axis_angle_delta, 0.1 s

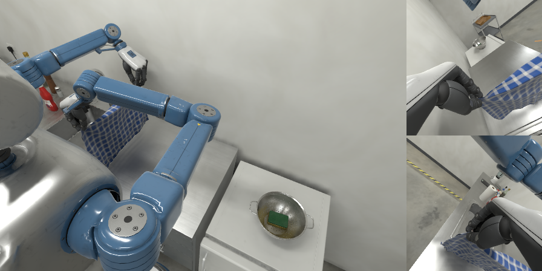R 420 358 427, 1 1 -100, 0 100 1, 0, tips 26 56 177, 37 74 179, 10 66 177, -14 61 80, -31 60 72. L 809 355 422, -1 -1 -100, 0 100 -1, 0, tips 22 -51 178, 36 -69 178, 12 -71 179, -14 -61 79, -31 -59 72. Camera -10 -437 1149, 63 29 -72, 45 -89 3

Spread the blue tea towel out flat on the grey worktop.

right position: 0.0 0.0 0.0; rotation: -0.98 0.03 -0.19 0.1; thumb: -0.1 3.4 -1.5; index: -0.8 -1.9 -0.8; middle: -0.4 -1.2 -0.8; ring: 0.0 0.0 0.0; little: 0.1 0.0 0.0
left position: 0.0 0.0 0.0; rotation: 0.91 0.14 0.38 0.1; thumb: 0.3 -3.9 -1.6; index: -0.7 1.5 -0.7; middle: -0.5 1.6 -0.9; ring: 0.0 0.0 0.0; little: 0.1 0.0 0.0
